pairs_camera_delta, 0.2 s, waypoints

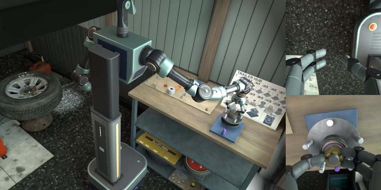R 619 117 1598, -6 79 62, 77 43 -47, 24, tips 0 -22 129, 12 19 130, -12 19 130. L -398 162 2078, -17 74 66, 72 54 -43, 30, tips 0 24 145, 12 -23 147, -12 -23 147. Base. Camera 2028, 6 -78 -62

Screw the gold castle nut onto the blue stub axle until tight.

R: position x=-1 y=+0 z=+0 rotation rx=-1.8 ry=+23.6 rz=+18.7 grip=-16 thumb thumb_x=+0 thumb_y=+9 thumb_z=-3 index index_x=+0 index_y=-8 index_z=-2 middle middle_x=+0 middle_y=-8 middle_z=-2 | L: position x=+0 y=+0 z=+0 rotation rx=+0.0 ry=+0.0 rz=+0.0 grip=+1 thumb thumb_x=+0 thumb_y=+0 thumb_z=+0 index index_x=+0 index_y=+0 index_z=+0 middle middle_x=+0 middle_y=+0 middle_z=+0 | base forward=+0 left=+0 turn_left=+0.0
